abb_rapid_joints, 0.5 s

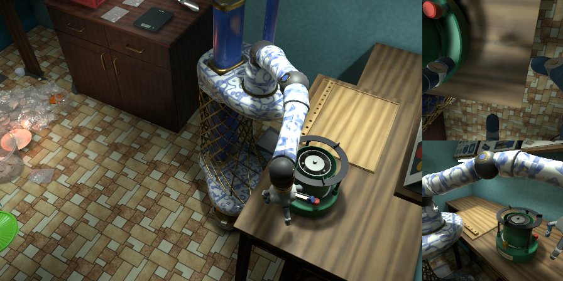R joints 22 66 -46 49 50 86 37, 554 -345 169, 3 20 -98, -7 -98 -20, 99, tips 0 -57 147, 50 29 147, -50 29 147. Torso joints 587. Base. Camera 945 -969 1340, -51 40 -76, 62 78 0
MoveAbsJ [22.1,66.3,-45.8,48.9,50.3,86.3,37.3], vmax, fine, tool0;
g_MoveTo 99.0;
Set_thumb [0.0,-57.3,146.7];
Set_index [49.9,28.8,146.9];
Set_middle [-50.0,28.7,146.8];
Set_torso [586.6];
Set_base [0.0,0.0,0.0];

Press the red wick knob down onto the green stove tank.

MoveAbsJ [20.7,61.2,-53.8,49.7,45.3,85.2,35.5], vmax, fine, tool0;
g_MoveTo 99.2;
Set_thumb [0.0,-57.8,146.6];
Set_index [49.8,28.7,146.9];
Set_middle [-50.0,29.0,146.8];
Set_base [-0.1,0.0,0.0];
